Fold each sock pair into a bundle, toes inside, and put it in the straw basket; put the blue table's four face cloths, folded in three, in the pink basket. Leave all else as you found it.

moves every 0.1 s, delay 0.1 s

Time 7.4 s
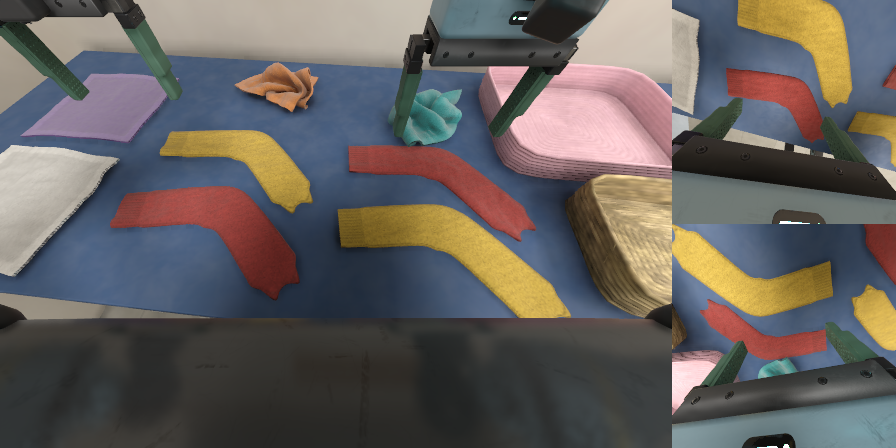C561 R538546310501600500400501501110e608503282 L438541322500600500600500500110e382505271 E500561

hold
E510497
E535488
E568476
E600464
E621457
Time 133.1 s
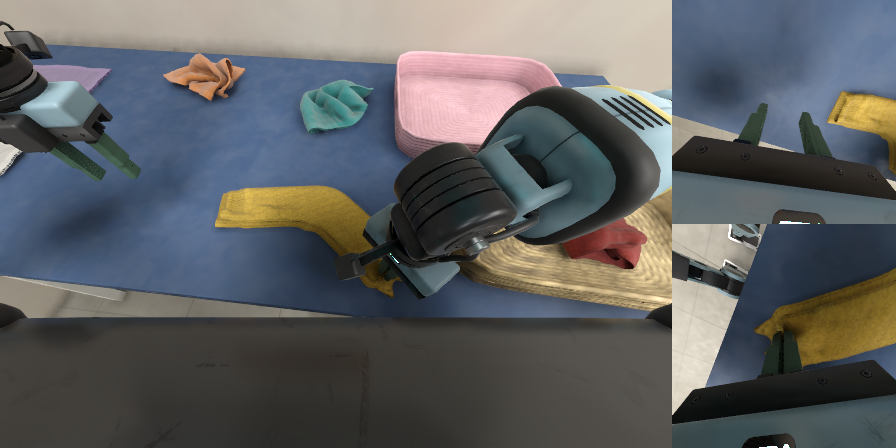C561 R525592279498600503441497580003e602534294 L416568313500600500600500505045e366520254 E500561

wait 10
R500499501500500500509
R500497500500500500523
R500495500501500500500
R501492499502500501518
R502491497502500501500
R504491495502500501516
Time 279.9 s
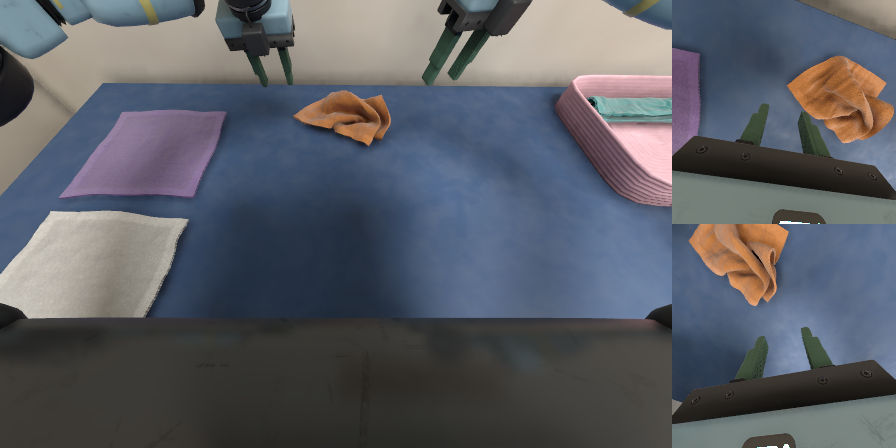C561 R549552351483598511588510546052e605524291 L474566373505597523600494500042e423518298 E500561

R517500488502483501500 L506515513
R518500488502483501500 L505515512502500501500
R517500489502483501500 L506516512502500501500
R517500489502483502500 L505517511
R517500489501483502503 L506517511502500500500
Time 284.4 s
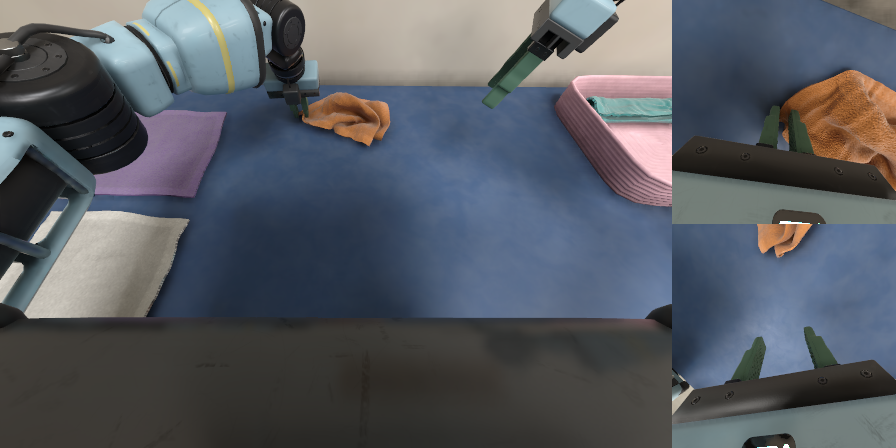C561 R566553340474596505548509587055e622529280 L482591383504595530600496500010e438533302 E500561

L503503500499500501497
L503503500
L503503500
L504503499
L504503499
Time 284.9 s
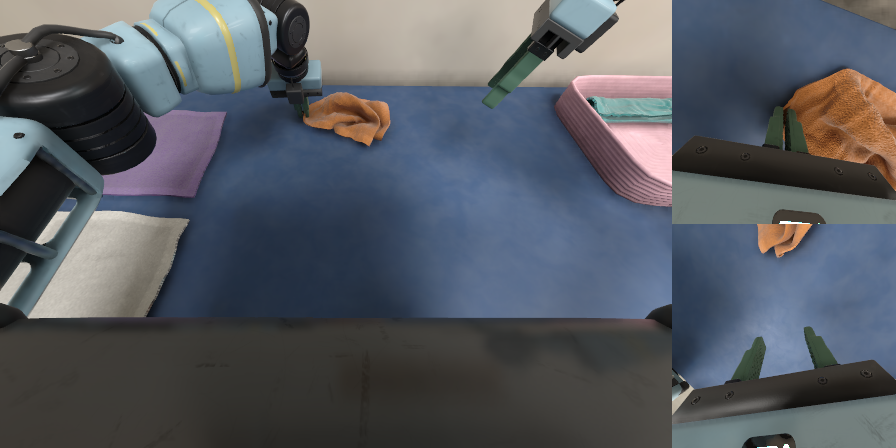C561 R566553340474596505548509587055e622529280 L483591383503596529600497500005e440533302 E500561

L503503500
hold
hold
hold
L503489497501502500500
L506475494502503500500
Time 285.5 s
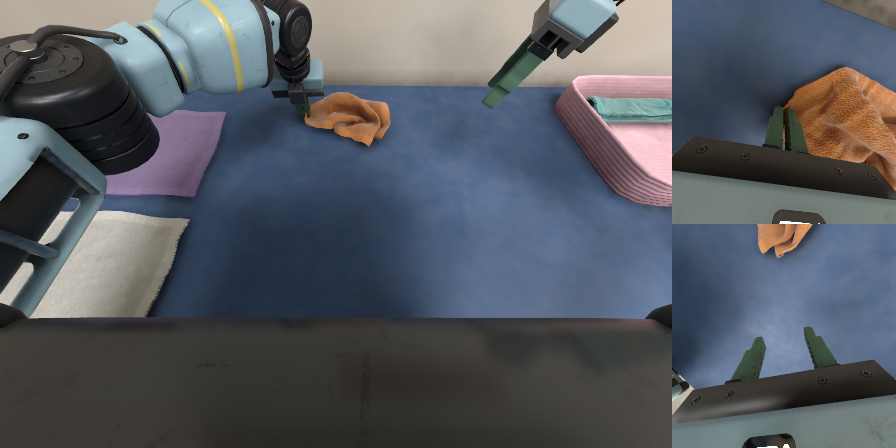C561 R566553340474596505548509587055e622529280 L484591383503596529600497500005e441533302 E500561

L506466493502503500500
L506466492502503500500e492479498
L505467492502503500500e492477497
L505468490502504501500
L505468489502505501500
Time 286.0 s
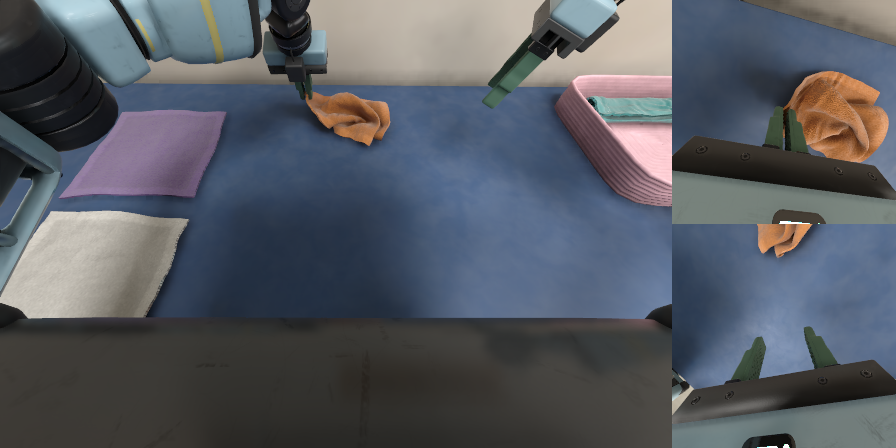C561 R566552340474596505548509587055e622529280 L487575379505594533600497494005e436523301 E500561

L504468489502506501500
L504469488502508501500
L505470486501510501500
L505470485501510501500
L505470484502510501500e492481494
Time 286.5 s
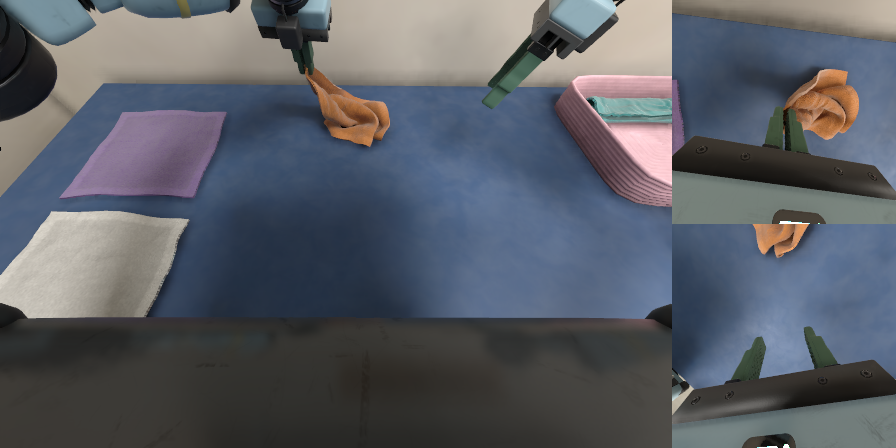C561 R566553340474596505548509587055e622529280 L490558373507593536598500481005e431514299 E500561

L505470483502510502500
L505471482502510502500
L505471482501510501500
L504472482501510501500
L505472481502510501500
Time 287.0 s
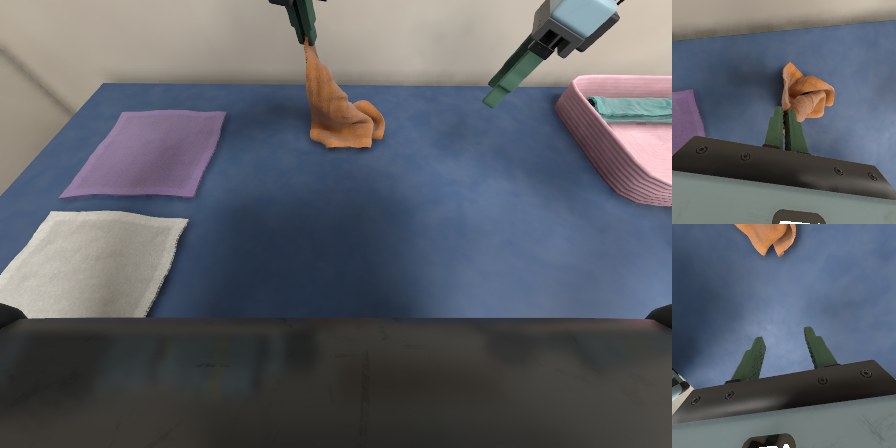C561 R566552340474596505548509587055e622529280 L492542364512592537593503463005e426505295 E500561

L505472480502510502500
L503471481502510502500e495485492
L503472481501510501500e495484491
L503473480501511501500
L503472481502512502500
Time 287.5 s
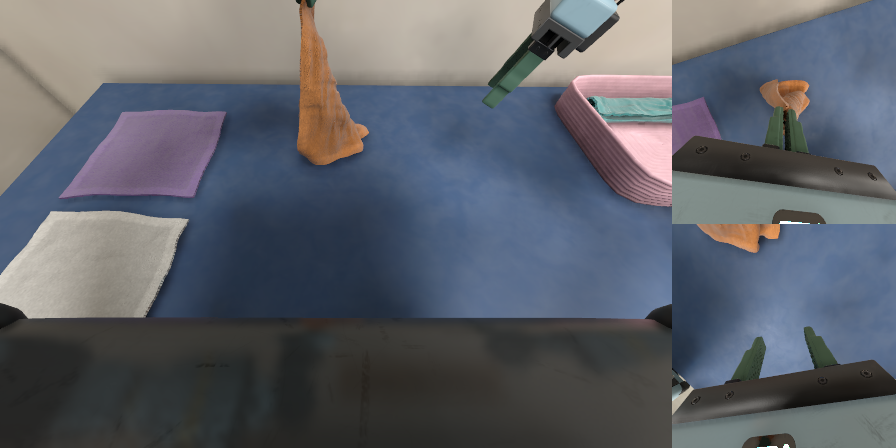C561 R566552340474596505548509587055e622529280 L494527353516591537584507447005e423498291 E500561

L503472481502513502500
L502473479501514502500
L501473479501514502500
L502473479502513502500
L502474479502513503500
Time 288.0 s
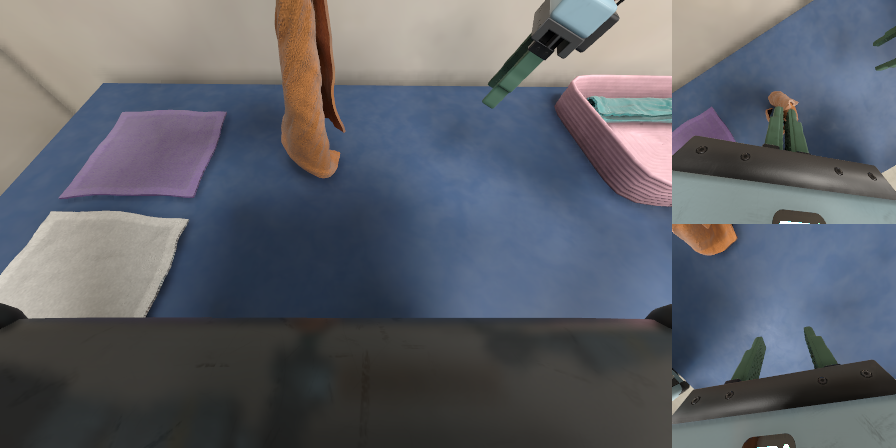C561 R566552340474596505548509587055e622529280 L496512342522591536569512428005e421492288 E500561

L501474478502513503500e501495497
L501474478501513502500
L500474478501513502500
L500474477502513502500
L500476478502513502500
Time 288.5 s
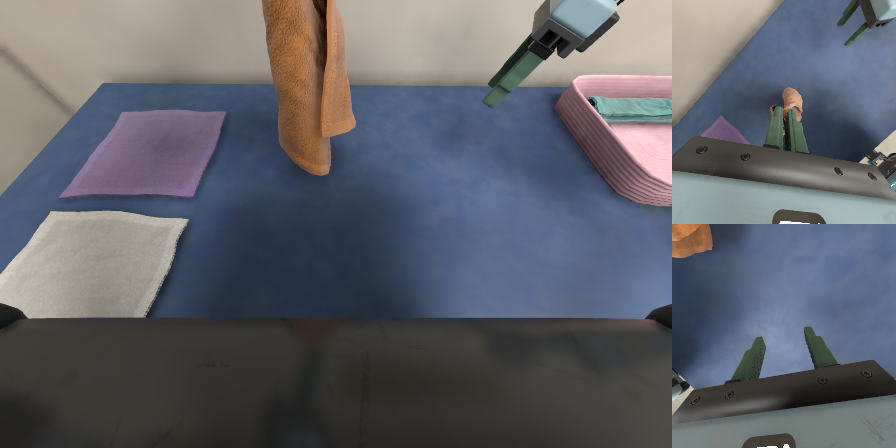C561 R566552340474596505548509587055e622529280 L496498331526591533549517414005e421488285 E500561

L500485486
L501495495500503500500
hold
hold
hold
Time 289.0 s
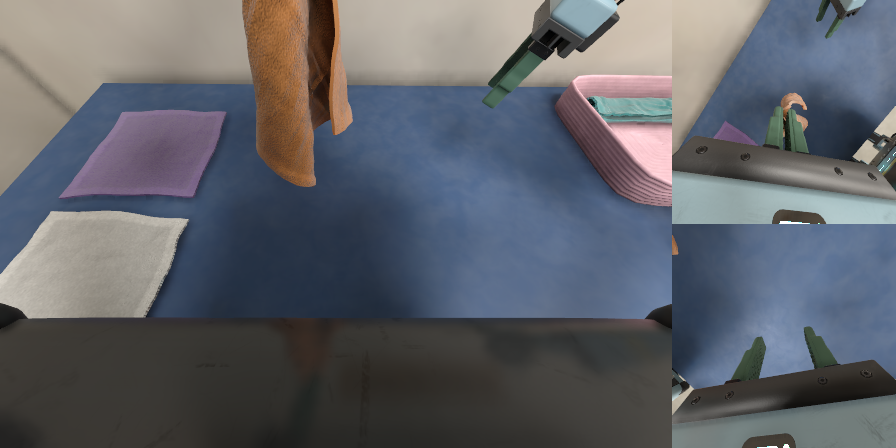C561 R566552340474596505548509587055e622529280 L496491324529591531537519409005e421486283 E500561

hold
hold
hold
hold
hold
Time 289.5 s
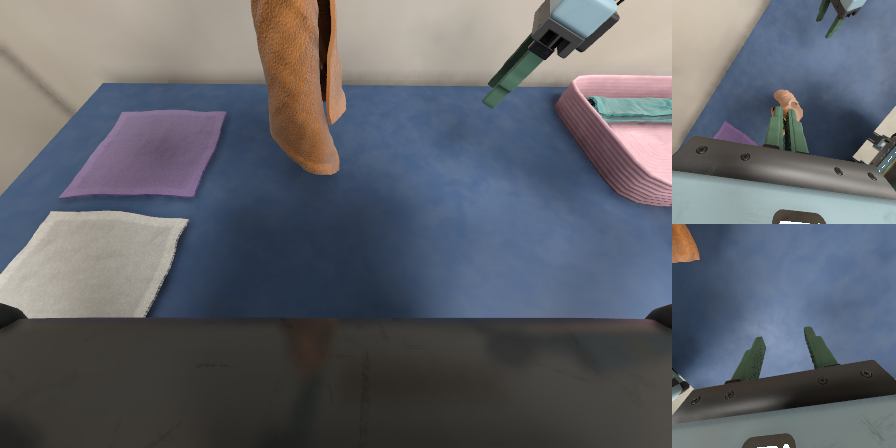C561 R566552340474596505548509587055e622529280 L496491324529591531537519409005e421486283 E500561

hold
hold
hold
hold
hold
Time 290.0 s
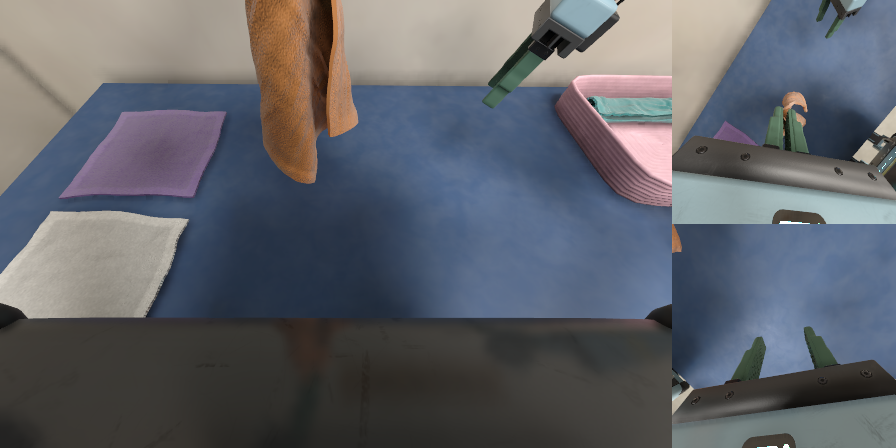C561 R566552340474596505548509587055e622529280 L496491324529591531537519409005e421486283 E500561

hold
hold
hold
hold
hold
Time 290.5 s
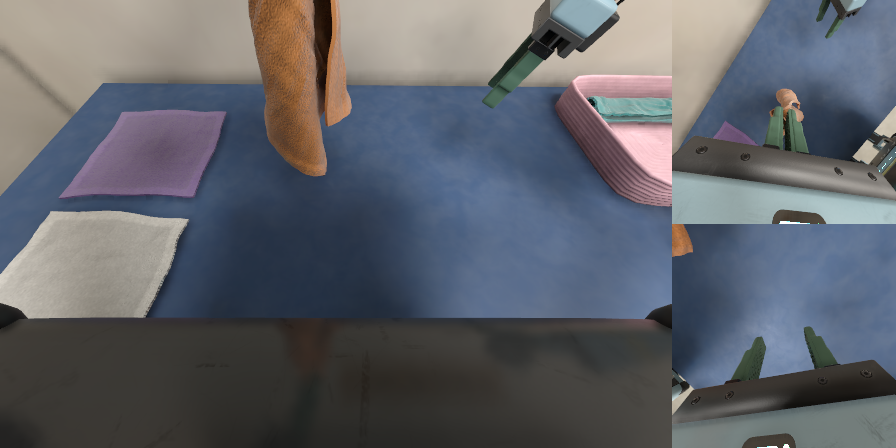C561 R566552340474596505548509587055e622529280 L496491324529591531537519409005e421486283 E500561

hold
hold
hold
hold
hold
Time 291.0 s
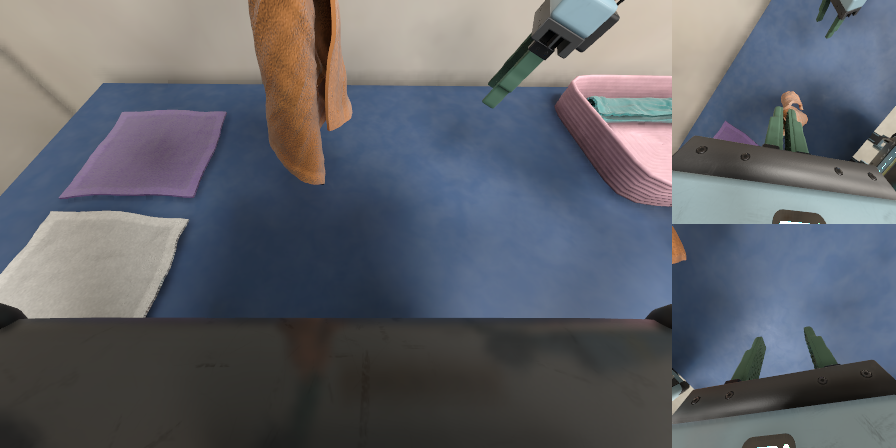C561 R566552340474596505548509587055e622529280 L496491324529591531537519409005e421486283 E500561

hold
hold
hold
hold
hold
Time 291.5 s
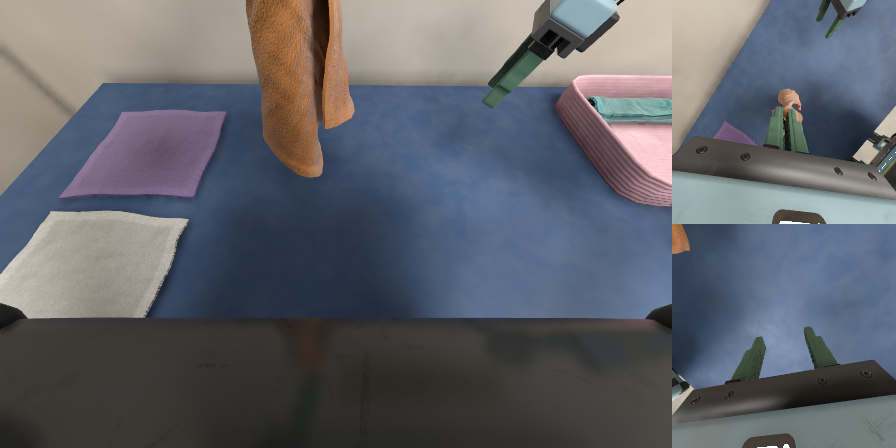C561 R566552340474596505548509587055e622529280 L496491324529591531537519409005e421486283 E500561

hold
hold
hold
hold
hold
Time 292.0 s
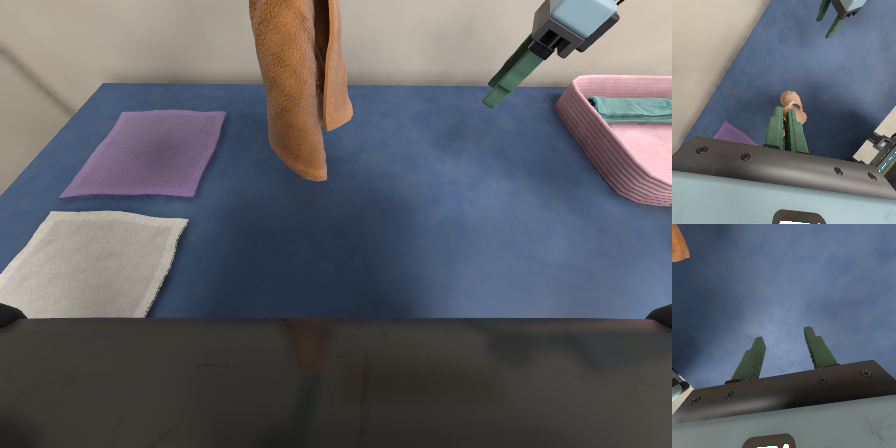C561 R566552340474596505548509587055e622529280 L496491324529591531537519409005e421486283 E500561

hold
hold
hold
hold
hold
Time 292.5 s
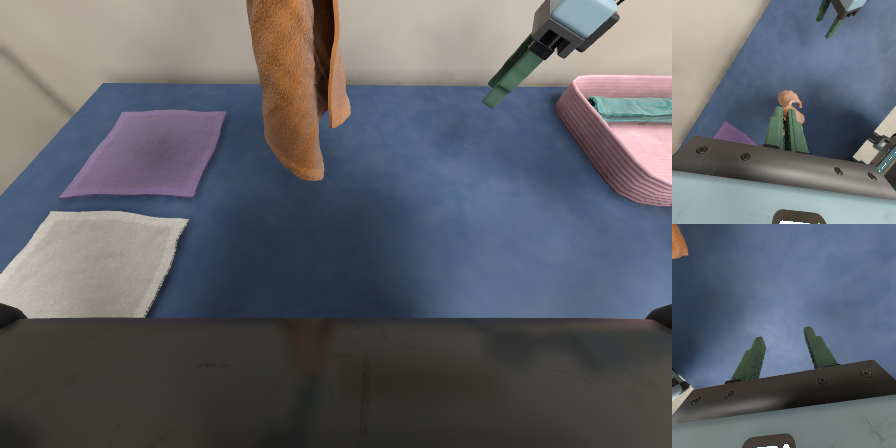C561 R566552340474596505548509587055e622529280 L496491324529591531537519409005e421486283 E500561

hold
hold
hold
hold
hold
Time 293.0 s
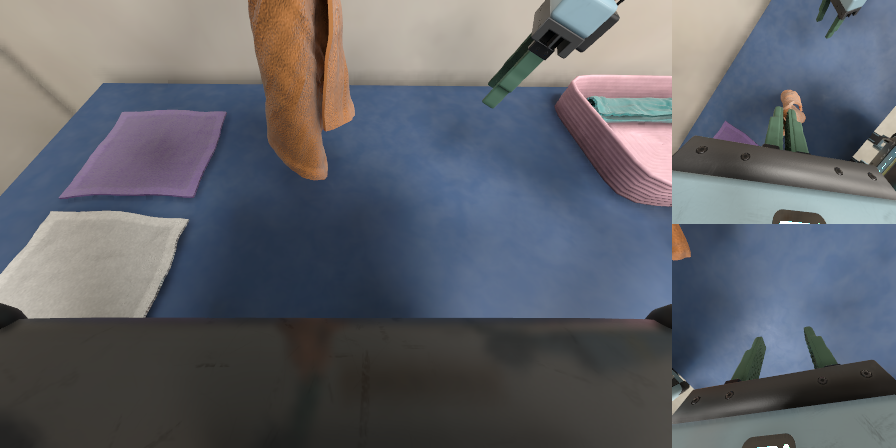C561 R566552340474596505548509587055e622529280 L496491324529591531537519409005e421486283 E500561

hold
hold
hold
hold
hold
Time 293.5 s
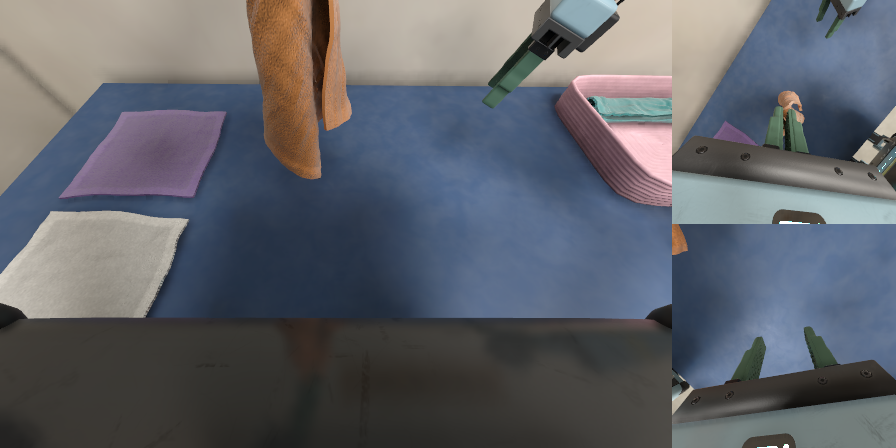C561 R566552340474596505548509587055e622529280 L496491324529591531537519409005e421486283 E500561

hold
hold
hold
hold
hold
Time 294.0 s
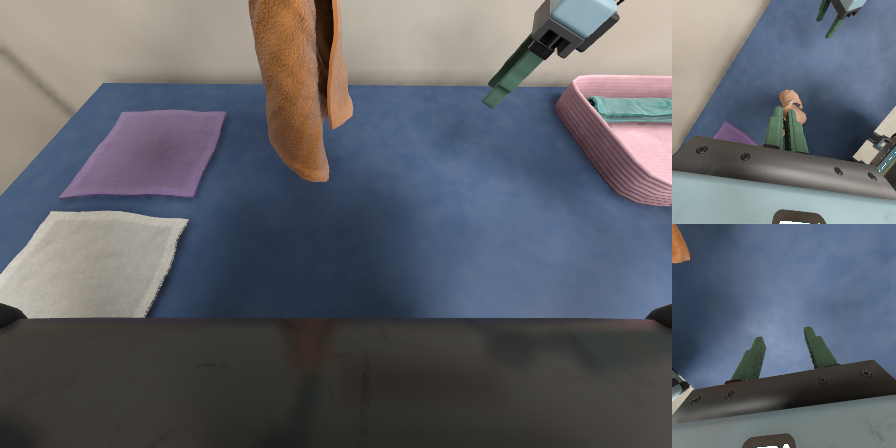C561 R566552340474596505548509587055e622529280 L496491324529591531537519409005e421486283 E500561

hold
hold
hold
hold
hold
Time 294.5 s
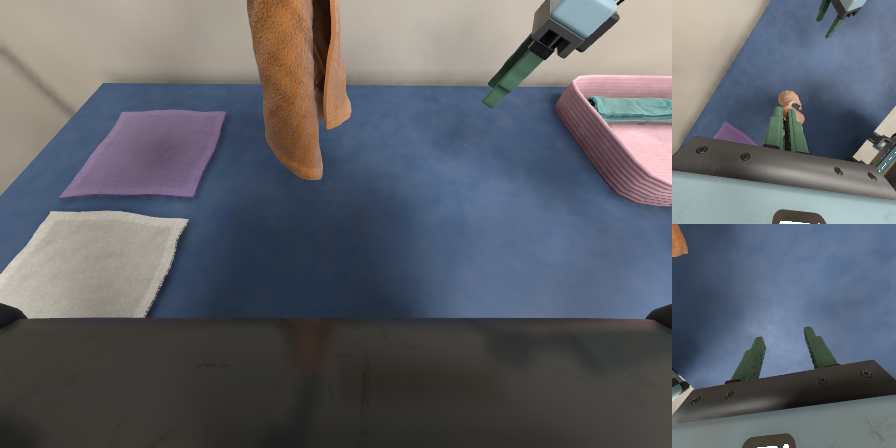C561 R566552340474596505548509587055e622529280 L496491324529591531537519409005e421486283 E500561

hold
hold
hold
hold
hold
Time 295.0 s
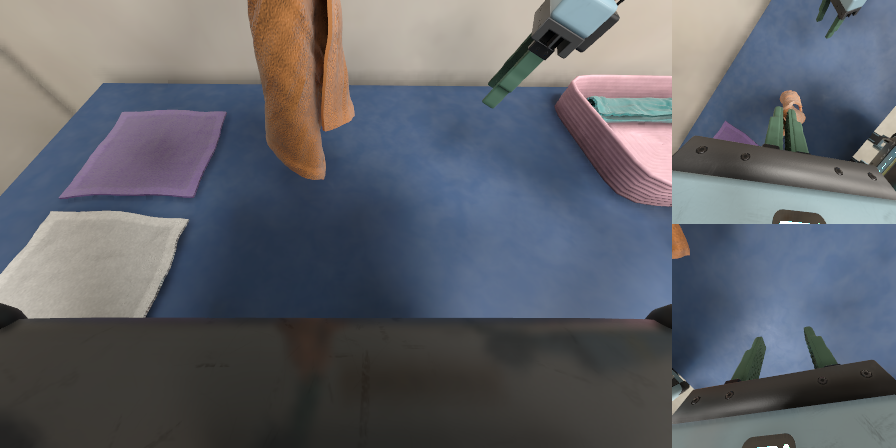C561 R566552340474596505548509587055e622529280 L496491324529591531537519409005e421486283 E500561

hold
hold
hold
hold
hold
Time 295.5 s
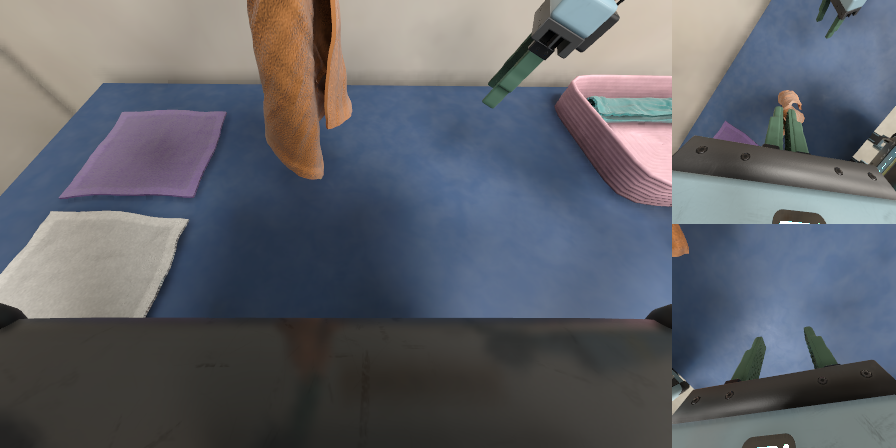C561 R566552340474596505548509587055e622529280 L496491324529591531537519409005e421486283 E500561

hold
R499500500 L500500500500499500500
R495500498502499503500 L500500501499496500500
R491501496503498506500 L500500501499492499500
R490501494503498507500 L501499501499490498500
